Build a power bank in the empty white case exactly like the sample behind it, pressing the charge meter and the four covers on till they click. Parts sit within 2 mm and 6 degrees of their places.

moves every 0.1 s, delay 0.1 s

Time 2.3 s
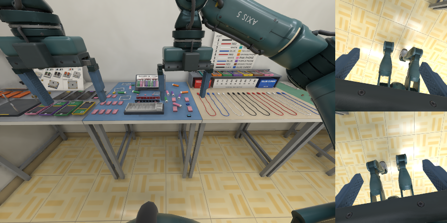C535 R510540323501600499599500515110e578514309 L444535308500600499599500515110e388514271 E492535

hold
R500498500 L500498500
R500494500e500494500 L500494500e500494500
R500488500e500487500 L500488500e500487500
R500483500e500482500 L500483500e500482500
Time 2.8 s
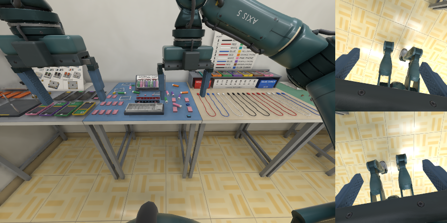C535 R509540323501600499599500515110e578515309 L444535308500600499599500515110e388514271 E492535

R500478500e499479500 L500478500e501479500
R500475500e499478500 L500475500e501478501
R500475500e499477500 L500475500e501478500
R500479500e500479500 L500479500e500479500
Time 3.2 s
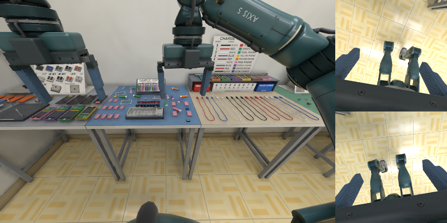C535 R510539323500600499599500515110e577515309 L444534308500600500599500515110e388514272 E492535

R500480500e500480500 L500480500e500479500
R500480500e500480500 L500480500e500480500
R500480500e500480500 L500480500e500480500
R500479500e500479500 L500480500e500480500
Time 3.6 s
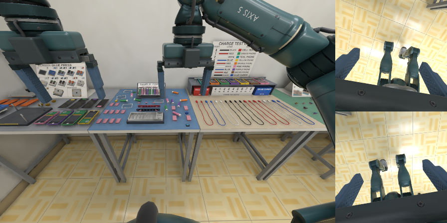C535 R510538323501600499599500515110e577514309 L444534308500600499599500515110e389514272 E492535

R500480500e500479500 L500480500e500479500
R500480500e500479500 L500480500e500479500
R500480500e500480500 L500479500e500479500
R500481500e500480500 L500480500e500480500
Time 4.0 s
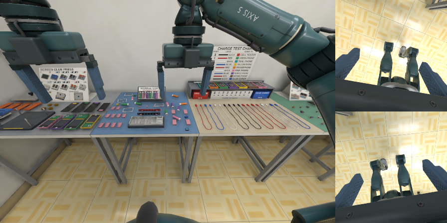C535 R509539323501600499599499515110e577514309 L444534308500600499599500515110e389514271 E492535

R500480500e500480500 L500480500e500480500
R500480500e500480500 L500481500e500481500
R500481500e500481500 L500482500e500481500
R500484500e501483501 L500484500e499482500
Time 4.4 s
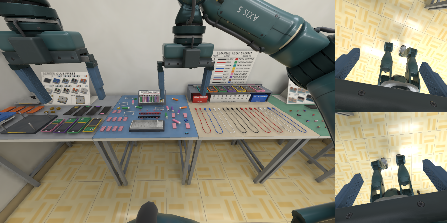C535 R510538323501600499599500515110e577514309 L444534308500600499599500515110e389514271 E492535

R500490500e502486501 L500489500e498486500
R500496500
hold
hold
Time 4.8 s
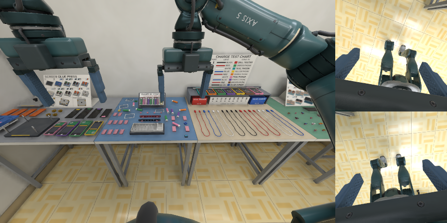C535 R510541323501600500599500515110e578514309 L444536308500600499599500515110e388514272 E492535

hold
hold
hold
B504501499
B513503497
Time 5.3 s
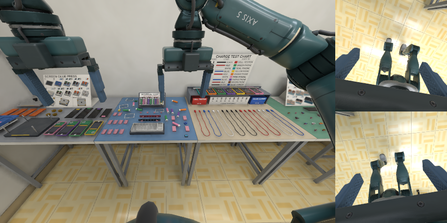C535 R510540323501600500599500515110e578514309 L444536308500600499599500515110e388514271 E492535

L500500501 B523506496
B532508494
B541510492
B548512490
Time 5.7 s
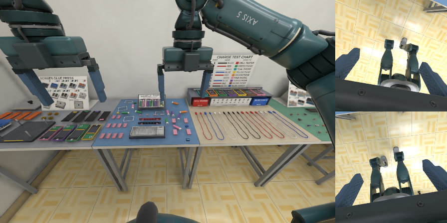C535 R510540323501600500599500515110e578514307 L444535308500600500599500515110e389514269 E492535

B554513489
B559514489
B563515488
B565516487
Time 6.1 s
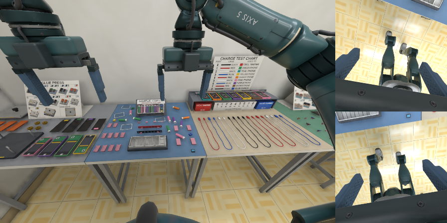C535 R510540323500600500599500515110e579514306 L444535308500600500599500515110e389514268 E492535

B565516487
B564516487
B562515488
B558514489
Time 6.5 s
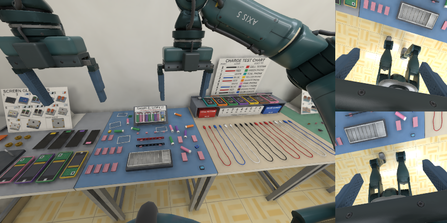C535 R510540323501600499599500515110e579514306 L444535308500600499599500515110e389514268 E492535

B553513490
B547511490
B539509492
B530507494
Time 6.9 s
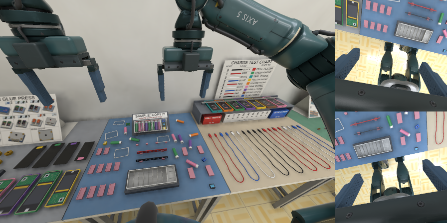C535 R510540323501600499599499515110e579514307 L444536308500600499599500515110e389514269 E492535

B521505496
B511503498
hold
hold
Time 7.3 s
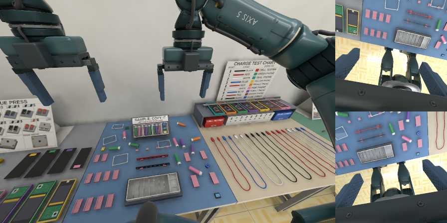C535 R510540323501600499599500515110e578514309 L444536308500600499599500515110e388514271 E492535

hold
R500500501
hold
hold
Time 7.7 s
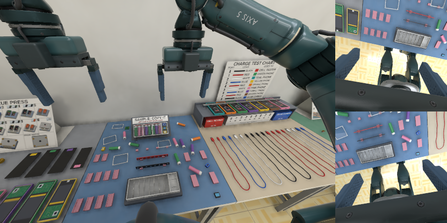C535 R510540323501600499599500515110e578514309 L444535308500600499599500515110e388514271 E492535

hold
E505504
E519515
E533526
E534527
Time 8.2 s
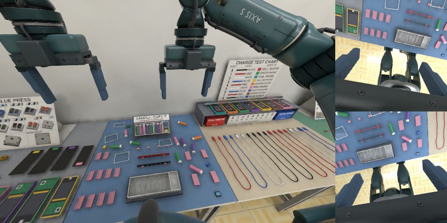C536 R512540323501600499599500512110e580514307 L446535309500600499599500513110e389513274 E493536

hold
hold
hold
hold
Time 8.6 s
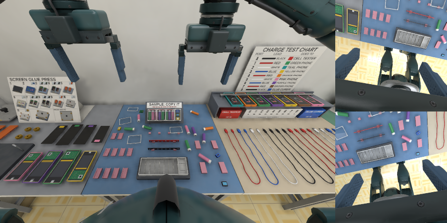C541 R523538322500600499600500501110e588512298 L456533315500600499600500501110e395511287 E500541

hold
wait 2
R506506500e507499496 L497507501e496499496
R513514501e516498490 L494515503e490499491
R522524501e525499485 L489525505e485499486
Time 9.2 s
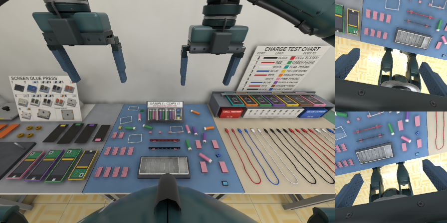C541 R525540322501600499600499501110e590511297 L455535316500600499600500501110e395511287 E500541

R530533501e531508484 L485535506e482501483
R535539501 L481543507e481512486
R539542502 L479548509e481522490
R540543502 L478550509501500500500e482525491
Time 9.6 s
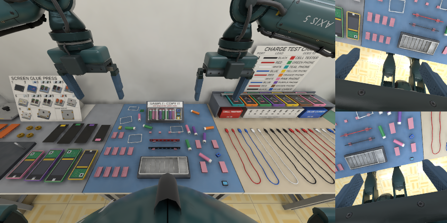C541 R539555323500600499600500501110e603515291 L448551319500600499600500501110e388513281 E500541

R539542502 L479549508e484524491
R537540501 L481545507e487521492
R533536501501500500500 L483539507
R525527501 L487529506
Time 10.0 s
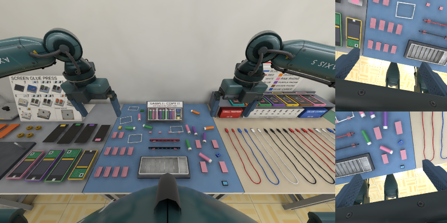C541 R555573323500600499600500501110e616527282 L439572322500600500600500501110e381524277 E500541

R516517501 L492519503
R508508500 L496509501
hold
hold
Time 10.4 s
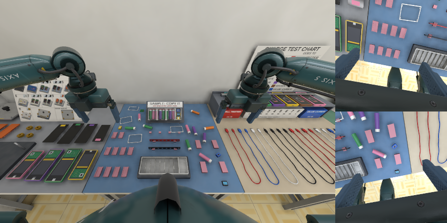C541 R561579324500600500600500501110e621531277 L436579323500600500600500501110e378528276 E500541

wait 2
R493504502500504500460 L500506506500501500470
R485509504500509500460 L501514513
R474516507500515500460 L501525522
R463521510500521500460 L502533529500501500500
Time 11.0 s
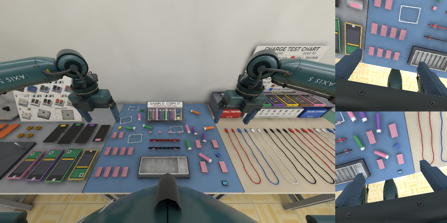C541 R558581324500600500600500494097e619532279 L437582326500600500600500500098e379529277 E500541

R453527512500526500460e468502535 L502540536500502500500
R448530514500530501460 L502544540
R446531515500531501460 L502545540501502500500e523514525
R445532514500530501461 L503546540501502500500
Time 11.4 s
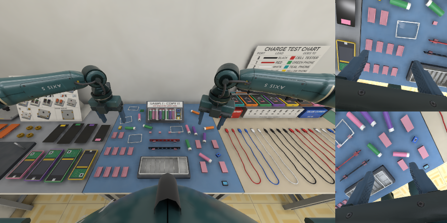C541 R539592329500600500591500458061e606533293 L438599340500600499600500498080e386535287 E500541

R445532514500530501500 L503546539501502500500
R445532514501530500500 L502547538
R445533514501530500500 L502544533501502500500
R447534514501531501500 L502539525
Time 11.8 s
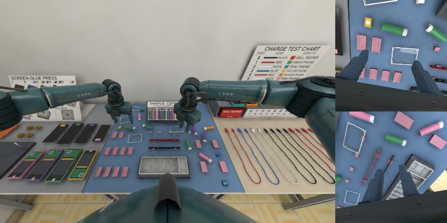C541 R515606335501600499562499422025e584540306 L439619357500600499600500495080e399544297 E500541

R449535514500531501500 L501529515
R451536513500530501500 L501519507
R459533510501526500500 L500509503
R470528508501520500500
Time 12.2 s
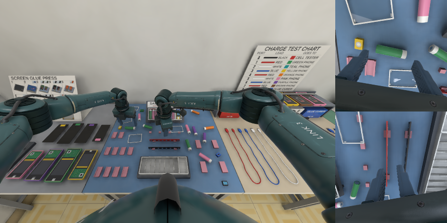C541 R492622340500600499521499402022e559550311 L439632364500600500600500494080e407552302 E500541

R483522506501512500500
R493517503501505501500
R498509502
hold
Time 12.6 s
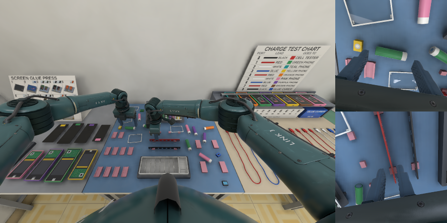C541 R483632343500600500501500400022e548557309 L439633365500600500600500494080e407552302 E500541

L500500500
hold
R501500500
hold
hold
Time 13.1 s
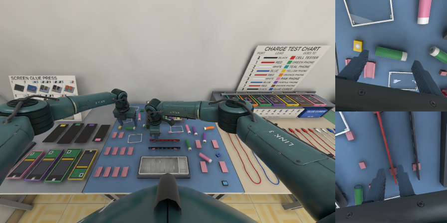C541 R483633343500600500501500400022e548557309 L439633365500600500600500494080e407552302 E500541

hold
R499505499 L500506500
R498510499500500499500 L500511500
R498512499 L500512500
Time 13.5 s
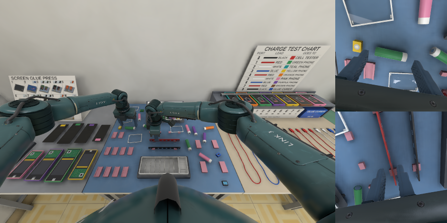C541 R483634343500600500501500400022e548557309 L439635365500600500600500494080e408553302 E500541

R499511499 L500510501
R500507499 L501507500
R500503500
L499501500
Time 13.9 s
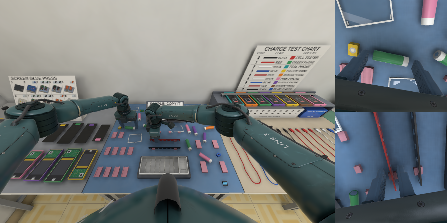C541 R482638342500600500501500400022e546560308 L439638365500600500600500494080e409555302 E500541

hold
L500500500
R500500500500500500478 L500500500500500500482
hold
hold
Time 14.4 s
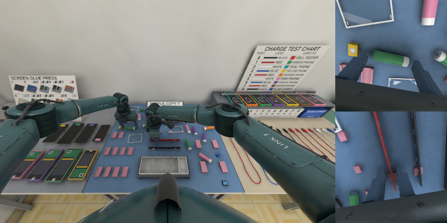C541 R482638342500600500501500400022e546560308 L439639365500600500600500494080e409555302 E500541

hold
hold
hold
hold
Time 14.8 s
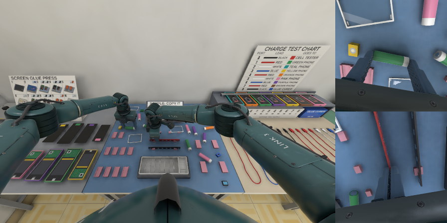C541 R482638342500600500501500400002e545560308 L439639365500600500600500494064e409555302 E500541

hold
R500492500
R500483498
R498478488
R495477475
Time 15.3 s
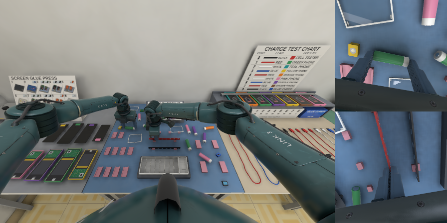C541 R482633341500600500501500400002e547558309 L439639365500600500600500494064e409555302 E500541

R493479461
R491483450e510486502
R492491451
R493499458499500500500
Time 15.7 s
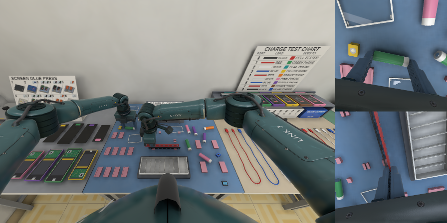C541 R479625323500600501501501400002e551553310 L439639365500600500600500494064e409556302 E500541

R495507473
R497511488
R499508497
hold
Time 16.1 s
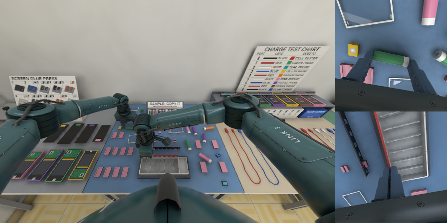C541 R478628313500600500501500400002e551553310 L439639365500600500600500494064e409556302 E500541

hold
R500500500
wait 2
R500501500
R500503500
R500505500
R500505500
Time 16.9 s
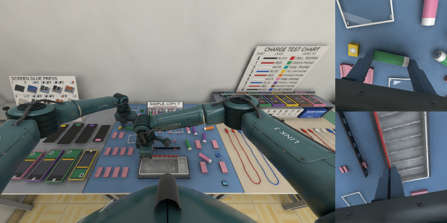C541 R478629313500600500501500400002e551554310 L439639365500600500600500494064e409556302 E500541

R500505500
R500505500
R500505500
R500500499
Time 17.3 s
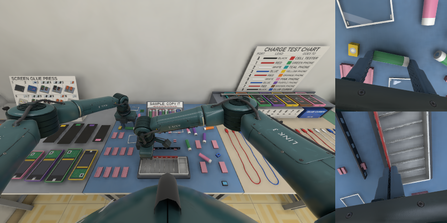C541 R478631314500600500501500400002e550555310 L439639365500600500600500494064e409556302 E500541

hold
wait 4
R500501500
R500503500
R500506500
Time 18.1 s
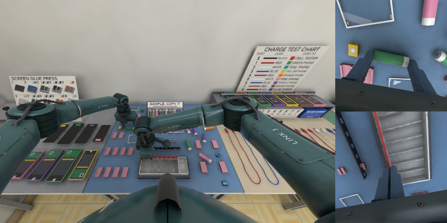C541 R478631313500600500501500400002e550555310 L439639365500600500600500494064e409556302 E500541

R500500500
hold
hold
hold
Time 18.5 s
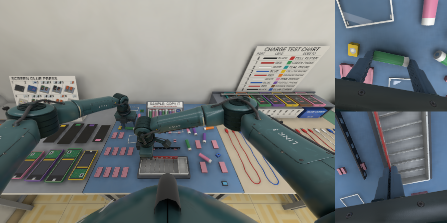C541 R478631313500600500501500400002e550555310 L439639365500600500600500494064e409556302 E500541

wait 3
R501500500
hold
R501500500
hold
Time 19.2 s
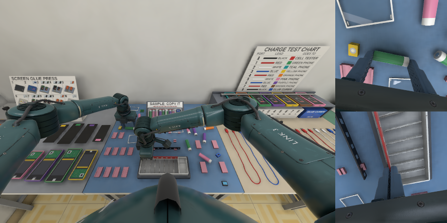C541 R478631313500600500501500400002e550555310 L439639365500600500600500494064e409556302 E500541

R500501500
R500503500
R500504500
R500504500500500499500
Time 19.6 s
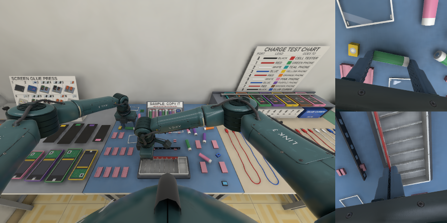C541 R478632313500600500501500400002e550555310 L439639365500600500600500494064e409556302 E500541

R500504501
R500504501500500499500
R500504501
R500503500500499500514
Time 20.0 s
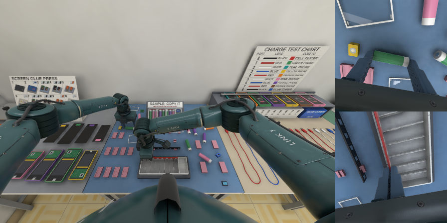C541 R478633314503600500500500400002e549556309 L439639365500600500600500494064e409556302 E500541

R500502500500499501508
R499501500500500501500
hold
hold
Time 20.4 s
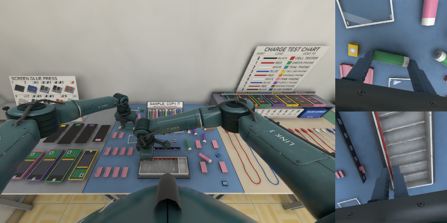C541 R478634313502600500501500400010e549557309 L439639365500600500600500494064e409556302 E500541

R500500500
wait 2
R500493501
R501487504500500500513
R505486515500500501500
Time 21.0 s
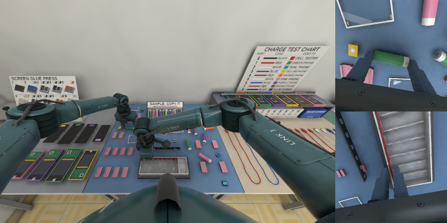C541 R478632314502600500501500400010e549556309 L439639365500600500600500494064e409556302 E500541

R509490527500501501500
R511499533500501501500
R510507533
R507512522501500501500
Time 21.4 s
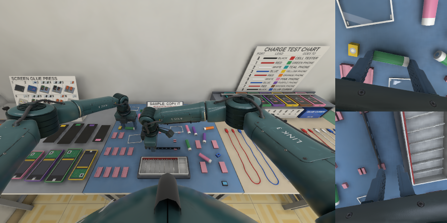C541 R481629325501600500500500400023e552554310 L439639365500600500600500494064e409556302 E500541

R503512510
R501507503
R500502500500500500500
hold
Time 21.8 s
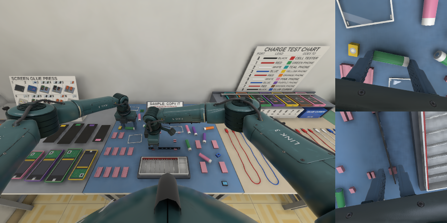C541 R483633330500600500500500400023e552556310 L439639365500600500600500494064e409556302 E500541

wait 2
R500505500
R500510500
R500512500
R499511501
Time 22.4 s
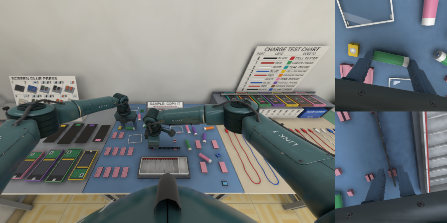C541 R483636330500600500500500400023e552557309 L439639365500600500600500494064e409556302 E500541

R499507500
hold
R500500500
R500500500500500500478
hold
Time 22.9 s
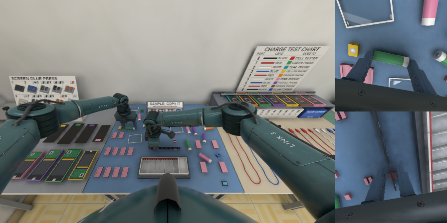C541 R482638330500600500500500400023e551559309 L439639365500600500600500494064e409556302 E500541

hold
hold
hold
hold
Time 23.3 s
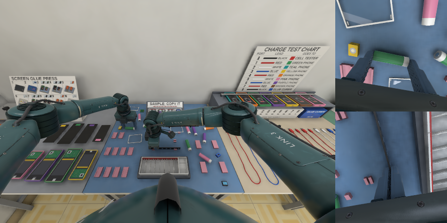C541 R483639330500600500500500400003e551559309 L439639365500600500600500494064e409556302 E500541

R500500500
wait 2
R500493500
R500485498
R499480491
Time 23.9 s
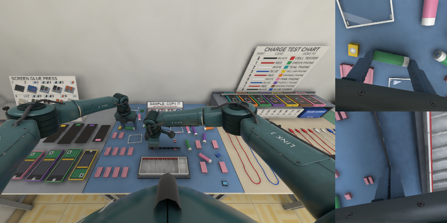C541 R482637330500600500500500400002e551559309 L439639365500600500600500494064e409556302 E500541

R497478482
R495477469
R493479457
R492484450
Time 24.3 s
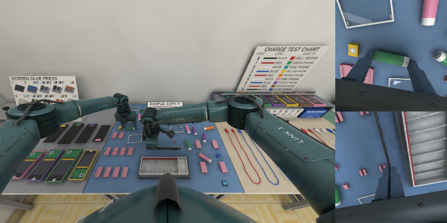C541 R481628322500600501500501400002e554553310 L439639365500600500600500494064e409556302 E500541

R492491450
R493501458
R495510468
R497514481
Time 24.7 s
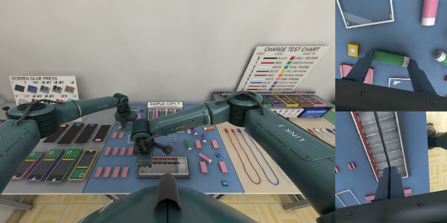C541 R478624301500600501500501400002e552552310 L439639365500600500600500494064e409556302 E500541

R498513493
R500508499
hold
R500500500
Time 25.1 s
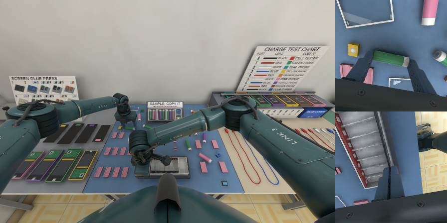C541 R478629296500600500500500400002e550555310 L439639365500600500600500494064e409556302 E500541

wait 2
R500501501
R501503501500499500500
R502505501
R501505500
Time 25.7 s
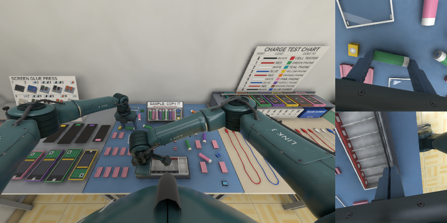C541 R478630296500600500501500400002e550555310 L439639365500600500600500494064e409556302 E500541

R500505500
R500505500
R500505500
R500504500
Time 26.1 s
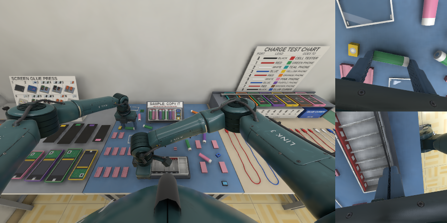C541 R478632296500600500501500400002e550556309 L439639365500600500600500494064e409556302 E500541

R500504499
R500503499
R500502500500500500514
R500501500500500500508
